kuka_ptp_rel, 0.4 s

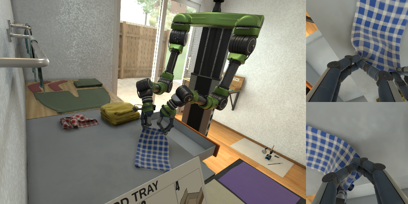R joints -11 18 89 31 -81 131, 596 -68 915, 0 0 -100, -46 -89 0, 0, tips 0 -5 143, 12 -3 143, -12 2 146. L joints -19 9 101 20 -75 150, 537 28 914, 0 0 -100, 65 -76 0, 0, tips 0 8 144, 12 -1 145, -12 -1 145. Torso joints 678. Base. Camera 1254 397 1382, -78 -52 -36, -59 80 12

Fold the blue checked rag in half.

R: PTP_REL {A1 -0.54, A2 2.36, A3 1.40, A4 -0.95, A5 -2.48, A6 3.27}
R: GRIP(0.2)
L: PTP_REL {A1 1.36, A2 2.62, A3 1.54, A4 0.92, A5 -4.92, A6 -0.70}
